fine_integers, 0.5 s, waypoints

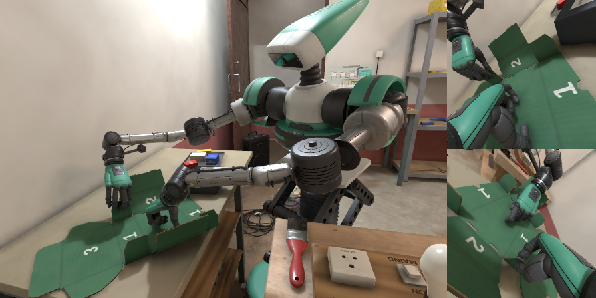R 639 -299 51, 18 -2 -98, 1 100 -2, 0, tips 16 39 124, 21 52 125, 9 51 125, -13 48 122, -27 49 109. L 552 -153 -1, 0 0 -100, -23 97 0, 29, tips 15 -16 107, 16 -78 107, 6 -44 74, -10 -40 66, -21 -39 60. Base. Camera 781 479 456, -56 -77 -31, -80 60 -6
63943,-29912,5083,149,29586,-293,0,1592,3945,12363,2076,5162,12506,867,5088,12526,-1312,4834,12205,-2714,4887,10916,55165,-15314,-78,3572,-31206,42,2940,1470,-1625,10692,1593,-7765,10740,611,-4364,7432,-966,-4042,6595,-2141,-3908,6000,0,0,0

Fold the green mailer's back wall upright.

61701,-29458,5565,172,25244,-815,0,2107,7818,9964,1922,2832,11249,502,3840,11915,-1162,4134,11846,-2703,4883,10916,55184,-15217,-1220,3487,-31171,32,3245,1275,-1424,10890,1494,-8062,10939,613,-4365,7440,-974,-4057,6604,-2126,-3916,5997,2,-3,-2
